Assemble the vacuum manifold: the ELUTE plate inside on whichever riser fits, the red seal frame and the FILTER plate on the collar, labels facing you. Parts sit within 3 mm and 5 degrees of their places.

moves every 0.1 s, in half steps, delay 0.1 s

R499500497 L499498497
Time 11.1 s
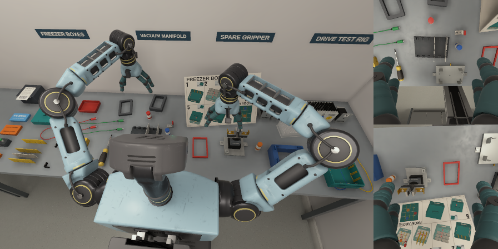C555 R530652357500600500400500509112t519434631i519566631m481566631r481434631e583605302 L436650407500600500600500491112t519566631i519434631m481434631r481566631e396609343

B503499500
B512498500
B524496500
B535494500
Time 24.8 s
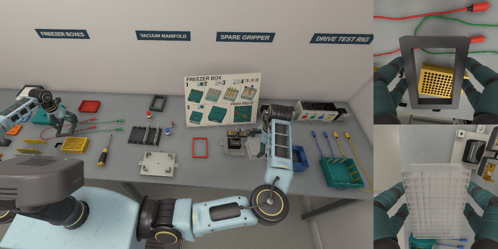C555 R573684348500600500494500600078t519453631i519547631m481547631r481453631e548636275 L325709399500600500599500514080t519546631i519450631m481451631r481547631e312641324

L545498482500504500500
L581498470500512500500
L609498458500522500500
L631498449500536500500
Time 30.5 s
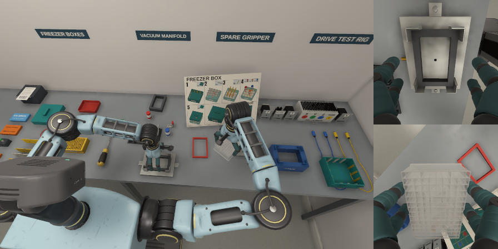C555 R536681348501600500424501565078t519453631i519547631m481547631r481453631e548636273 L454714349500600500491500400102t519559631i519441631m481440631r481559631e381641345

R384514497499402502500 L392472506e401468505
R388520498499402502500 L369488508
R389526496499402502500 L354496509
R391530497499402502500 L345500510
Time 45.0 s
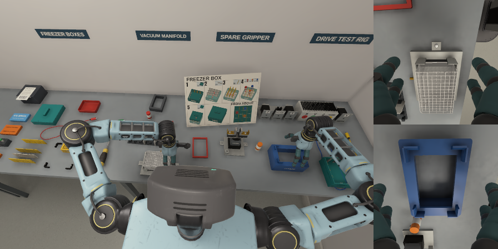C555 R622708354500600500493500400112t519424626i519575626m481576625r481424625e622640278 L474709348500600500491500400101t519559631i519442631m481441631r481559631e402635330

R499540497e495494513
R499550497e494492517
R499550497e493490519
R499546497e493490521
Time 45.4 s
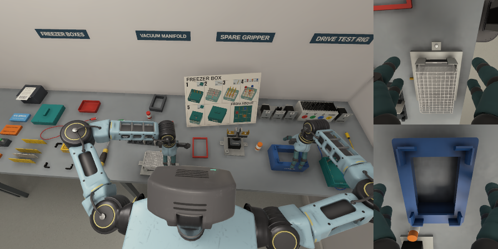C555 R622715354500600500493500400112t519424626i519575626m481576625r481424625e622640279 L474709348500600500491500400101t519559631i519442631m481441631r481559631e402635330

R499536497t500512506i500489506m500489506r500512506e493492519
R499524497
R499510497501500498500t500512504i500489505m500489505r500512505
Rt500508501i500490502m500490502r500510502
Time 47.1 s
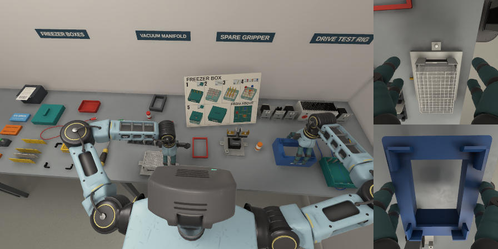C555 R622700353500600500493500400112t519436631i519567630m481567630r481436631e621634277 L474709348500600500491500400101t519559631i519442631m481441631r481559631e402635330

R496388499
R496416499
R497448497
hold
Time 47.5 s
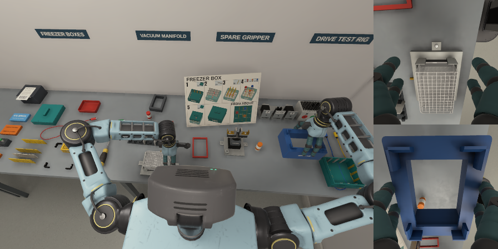C555 R622681354500600500493500400112t519436631i519567630m481567630r481436631e620630277 L474709348500600500491500400101t519559631i519442631m481441631r481559631e402635330

hold
hold
R497496497
hold
hold
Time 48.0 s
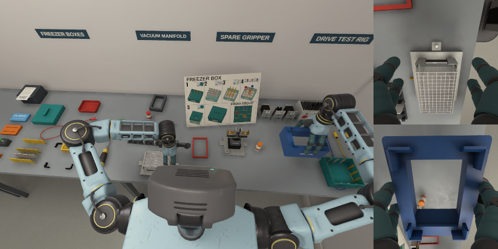C555 R622678354500600500493500400112t519436631i519567630m481567630r481436631e620629277 L474709348500600500491500400101t519559631i519442631m481441631r481559631e402635330

Ri500483505r500513504
R497496497
hold
Ri500485505
R497496497
hold
Ri500483505r500513503
hold
B500503502
Ri500484504m500485504r500512503 B501512508
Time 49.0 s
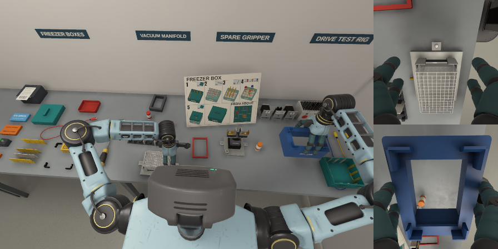C555 R622679354500600500493500400112t519436631i519567630m481567630r481436631e620629277 L474709348500600500491500400101t519559631i519442631m481441631r481559631e402635330

B503526517
B505539526
B505551534
B505559540
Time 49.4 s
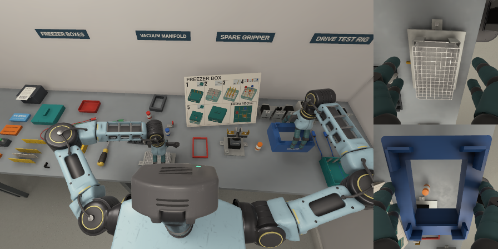C555 R605679363500600500498500400112t519436631i519567630m481567630r481436631e609629284 L458709349500600500497500400101t519559631i519442631m481441631r481559631e389635327

B506564543
B506565543
R504498495 B505564542
B505559540
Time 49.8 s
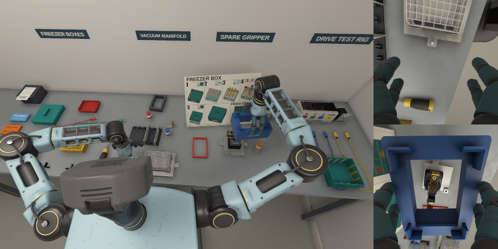C555 R563679379500600500510500401112t519436631i519567630m481566630r481436631e579629301 L419709348500600500509500400101t519559631i519442631m481441631r481559631e355635318

B505551535
B504540527
B503528519
B502514510
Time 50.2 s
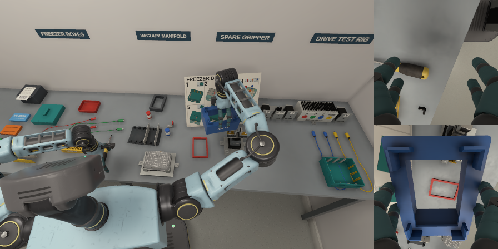C555 R528678389501600500520500402112t519436631i519566630m481566630r481436631e549629314 L388710343501600500519500402101t519559631i519442631m481441631r481559631e325635306

hold
hold
hold
hold
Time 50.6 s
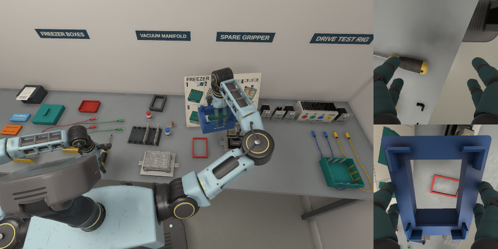C555 R529679389500600500521500402112t519436631i519566630m481566630r481436631e548629315 L389709343500600500519500402101t519559631i519442631m481441631r481559631e324635306

hold
hold
hold
hold
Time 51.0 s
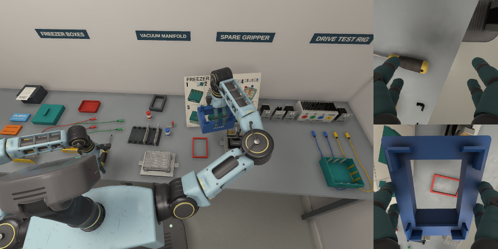C555 R528679389501600500521500402112t519436631i519566630m481566630r481436631e548629315 L387709343500600500519500402101t519559631i519442631m481441631r481559631e324635305

hold
hold
hold
R481484487
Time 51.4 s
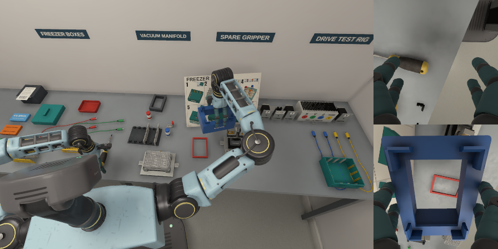C555 R528679389500600500521500402112t519436631i519566630m481566630r481436631e548629315 L388709343500600500519500402101t519559631i519442631m481441631r481559631e324635306

R464474476
R437474462500504500500
R414482450500506500500
R391500437500510500500
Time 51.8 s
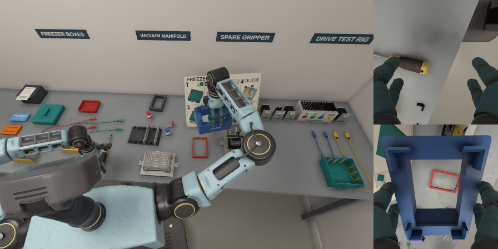C555 R522676386501600500520500402112t519436631i519567630m481566630r481436631e548628314 L388709343500600500519500402101t519559631i519442631m481441631r481559631e324635306

R376514430500514500500
R368526423499516502500e491488507
R365532422499518502500e484482515
R363534419499518502500
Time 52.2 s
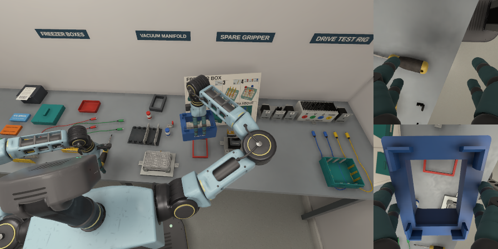C555 R503679376501600501512501401112t519436631i519566630m481566630r481436631e547627313 L388709343500600500519500402101t519559631i519442631m481441631r481559631e324635306

R361536418499518502500
R361536418499518504500
R361536420499518504500
R368534423497516503500e425448550
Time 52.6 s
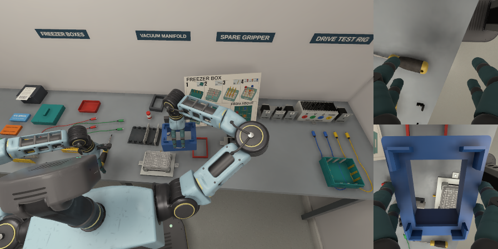C555 R481685364501600501502501400112t519436631i519566630m481566630r481436631e542621317 L388709343500600500519500402101t519559631i519442631m481441631r481559631e324635306

R375534428497514501500e415454552
R390538435499512502500e420470552
R404544442e427492555
R430548458499504504500e445506546
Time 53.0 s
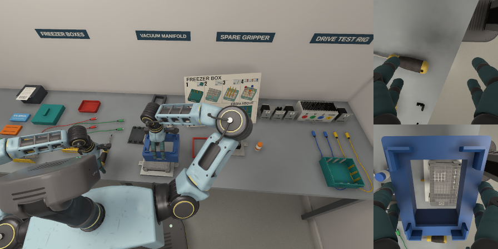C555 R461691354502600501494501400112t519436631i519566630m481566630r481436631e529612326 L387709343500600500519500402101t519559631i519442631m481441631r481559631e324635306

R455548471e461512537
R478534486
hold
Ri500483505r500512503
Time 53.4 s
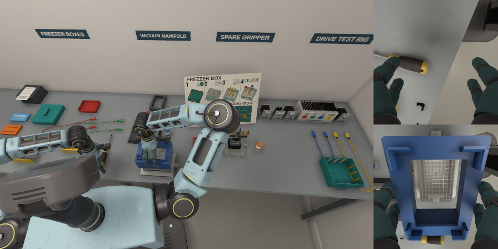C555 R453698350501600500493500400112t519436631i519566630m481566630r481436631e522613332 L387709343500600500519500402101t519559631i519442631m481441631r481559631e324635306

hold
hold
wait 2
R503496499
hold
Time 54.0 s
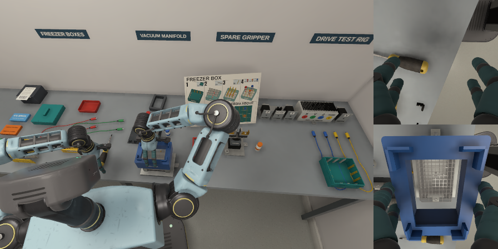C555 R453699350500600500493500400112t519436631i519566630m481566630r481435631e521613333 L387709343500600500519500402101t519559631i519442631m481441631r481559631e324635306

R503496499
hold
hold
R503502499
R503506499500502500500
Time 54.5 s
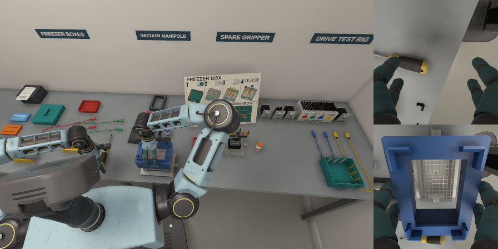C555 R454699350500600500493500400112t519436631i519566631m481566630r481435631e522613332 L387709343500600500519500402101t519559631i519442631m481441631r481559631e324635306

R503512497
R501518496
R501528496
R501534498
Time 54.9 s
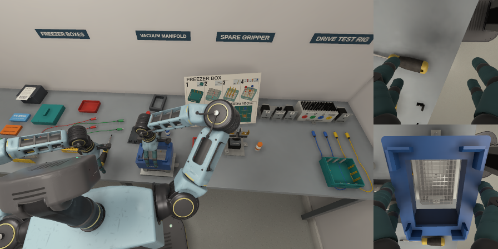C555 R454701350500600500492500400112t519436631i519566631m481566630r481435631e521614333 L387709343500600500519500402101t519559631i519442631m481441631r481559631e324635306

R501540498
R501542498e489518519
R501542498e494528521
R501542498e500538523
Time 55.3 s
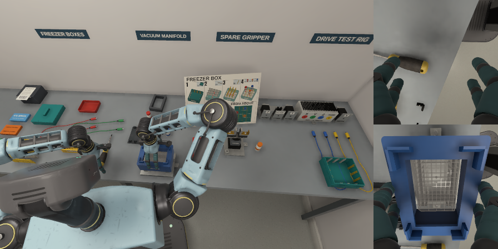C555 R454708350500600500492500400112t519436631i519566631m481566630r481435631e519616335 L387709343500600500519500402101t519559631i519442631m481441631r481559631e324635306

R501542498e498536523
R501540498e493528519
R501530498
R499518497
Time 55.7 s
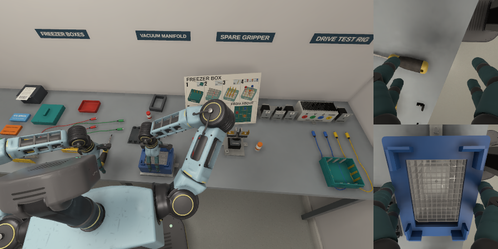C555 R454715350500600499492499400112t519436631i519566631m481566630r481436631e519621339 L387709343500600500519500402101t519559631i519442631m481441631r481559631e324635306

R499508497
hold
hold
hold
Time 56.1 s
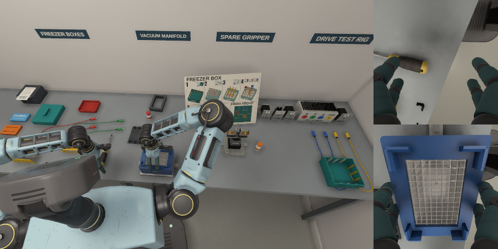C555 R454717350500600500492500400112t519435631i519566630m481566630r481435631e518622340 L387709343500600500519500402101t519559631i519442631m481441631r481559631e324635306

Rt500505502i500492503m500493503r500506502 L480500510500492500500t500498501i500503501m500503501r500497501
R501502498t500499500i500499500m500499500r500499500 L460500522500482500500t500494501i500509502m500509502r500491502
R501500498t500498500i500502499m500502500r500498500 L442500532500458500500t500498500i500502500m500502500r500497500
R501494498t500496499i500504498m500504499r500496499 L431498537500436500500t500496501i500507501m500507501r500493501
R501474498t500491495i500510494m500509495r500491495 L431498537500418500500t500503499i500495498m500496498r500505498
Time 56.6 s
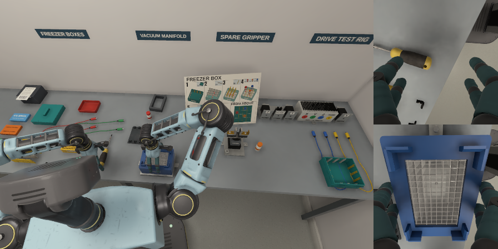C555 R454717350500600500492500400112t519433630i519568630m481568630r481433630e518622340 L383709346500600500528500404092t519555632i519447633m481446633r481554633e322636304

R501452498t500504501i500502499m500496501r500504501 L437498535501410503500m500496499r500505499
R505430498t500505502i500501500m500494502r500505502 L442500532501406503500e490498486
R511420500500502500500t500501500i500497501m500497501r500502501 L442498530501404503500e493496489
R531430509500512500500t500506503i500487506m500489505r500510505 L444498531502404501500i500499500e496496492
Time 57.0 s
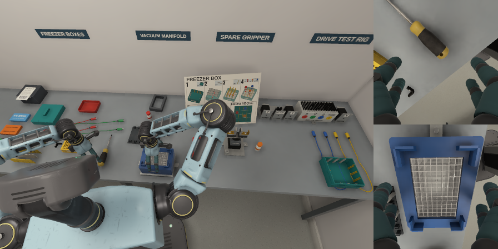C555 R454711350500600500492500400112t519433630i519573627m481569629r481432630e520620337 L372709352500600500569500428098t519558631i519443631m481443632r481557631e319637300

R551446518500524500500t500507501i500490504m500492502r500507501 L445498529500404500500
R571472528500542500500i500490502m500493501 L444500531502402501500
R584488532500560500500r500502499e568524459 L444500531499402502500
R595500536501576498500t500501500i500496501m500498500r500501500e569532457 L444500531501402503500
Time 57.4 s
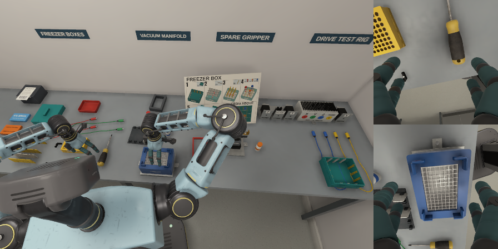C555 R462701353499600500477500403105t519440631i519562631m481560632r481440632e532619329 L362709358500600500598500481100t519558631i519442631m481442631r481558631e318637298

R601504538501586498500t500506501i500491502m500491502r500508502e567538454 L444498531499404502500
R605506540501590498500t500499500i500499500m500500499r500500499e564542451 L444498531502404501500
R607506540501592498500t500499499i500501499m500502499r500499499 L442498530502404501500
R607508540501594498500t500497499 L443500528502404501500
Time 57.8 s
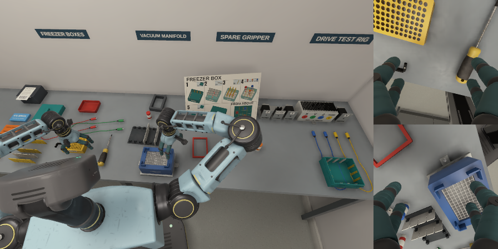C555 R476702359499600500441500419096t519443632i519556632m481555632r481444633e541624323 L354709363500600499596500528100t519558631i519442631m481442631r481558631e318637298

R609510541501596498500 L443500528499404502500
R607516540501596498500m500501500 L444500531499404502500
R605526540499592497500 L444500533499404502500e510500514
R597546537499582497500 L439500533502404501500e511498517
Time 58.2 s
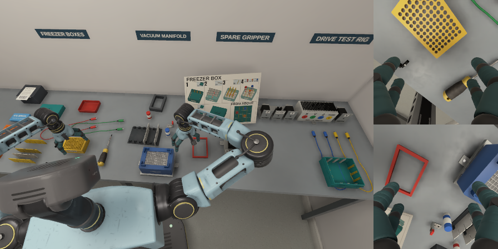C555 R493703365499600500409499459102t519441631i519559631m481559631r481441631e549632314 L345710369500600499568500574100t519558631i519442631m481442631r481558631e318638299

R586566533501566498500 L435506534502406501500
R562588522501544498500 L431524537502420501500
R540600514 L432544535501440503500
R519594505501510498500e489504526 L447558528501464503500
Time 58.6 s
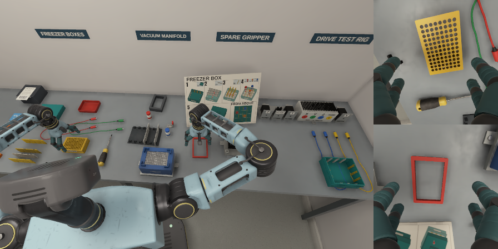C555 R507712371499600500400499498103t519441631i519559631m481560631r481441631e552639311 L335711375501600500522500598100t519558631i519442631m481442631r481558631e319638301

R508576501 L467558516
R503546499 L485542505
hold
R501506496
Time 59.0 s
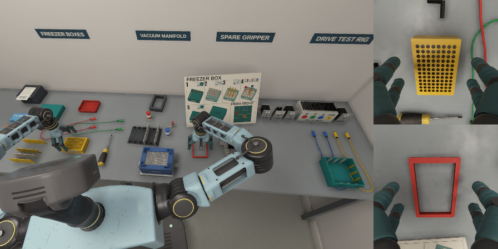C555 R510726372500600500400500502103t519441631i519559631m481560631r481441631e551640314 L328720379500600500506500600100t519558631i519442631m481442631r481558631e322642305

hold
hold
hold
R501512498
R501526498
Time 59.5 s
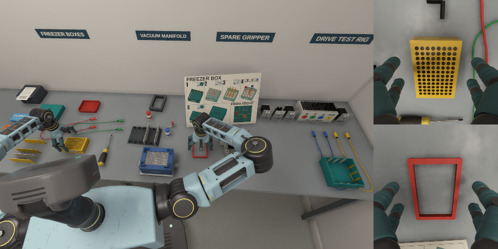C555 R510726372500600500400500502103t519441631i519559631m481560631r481441631e551640315 L328721379499600500506500600100t519558631i519442631m481442631r481558631e322643305

R503536497
R501538498t500506500i500494500m500494500r500506500
R501528496t500512500i500488500m500488500r500512500
Rt500512500i500488500m500488500r500512500
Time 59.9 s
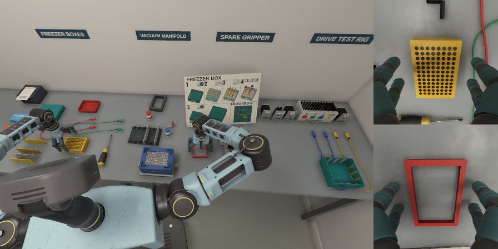C555 R510731372500600500400500502101t519442631i519558631m481559631r481442631e549639317 L328721379499600500506500600100t519558631i519442631m481442631r481558631e321643305

Rt500507500i500493500m500493500r500507500
R501500498t500504501i500494501m500494501r500506501
Rt500509501i500486501m500487501r500513501
Rt500514500i500477500m500478500r500522500
hold
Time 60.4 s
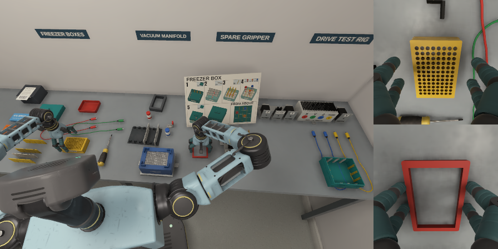C555 R510733372500600500400500502080t519452631i519548631m481548631r481452631e549639318 L328721379499600500506500600100t519558631i519442631m481442631r481558631e321643305

hold
R499476497 L501518498501500498500
R499446497 L501536498
R499408497 L501550498
R499384496 L501550496t500494500i500506500m500505500r500495500
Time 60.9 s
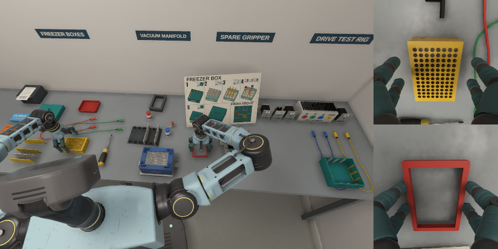C555 R510729372500600500400500502080t519452631i519549631m481548631r481452631e550639316 L328724379500600500506500600100t519558631i519442631m481442631r481558631e322644306

R501386496 L501536498500500500500t500488500i500512500m500511500r500489500
R501406496 Lt500488500i500512500r500489500
R501440498 L501508498t500494500i500511500m500510500r500489500
Lt500501500i500501500m500504500r500496500
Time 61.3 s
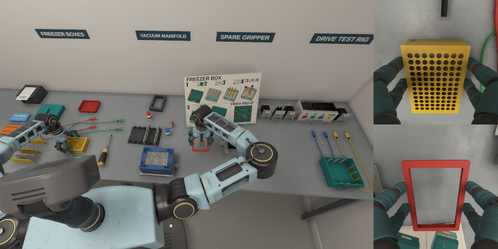C555 R510712372500600501400500502080t519452631i519549631m481548631r481452631e553640310 L328730379500600500506500600080t519548631i519451631m481451631r481549631e323647307

Lt500497500i500503500m500502500
L499500497t500491500i500511500m500509500r500490500
Lt500485500i500520500m500518500r500481500
Lt500484499i500523499m500521499r500478499
R490494492501498498500 L499486497i500523499
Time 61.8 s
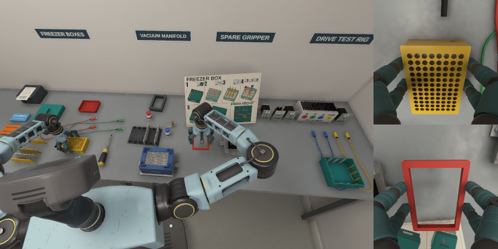C555 R510710372500600500400500502080t519453631i519549631m481548631r481452631e553640310 L328730379500600500506500600078t519546631i519452631m481452631r481546631e323647307

R472484484501492498500e495492507 L499462497m500521499r500480499
R449474475500476500500 L501426498t500486500
R427466465500452500500 L501394498
R413466458500430500500 L501382498
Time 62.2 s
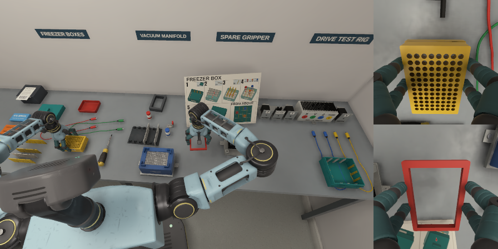C555 R505707370500600500400500495080t519453631i519549631m481548631r481452631e553639310 L328723379500600500506500600077t519546631i519452631m481452631r481546631e322645306

R405470455500414500500 L499394496
R404478455500408500500 L499424496
R402486454497404501500
R402490454497404501500e451454546 L501482498
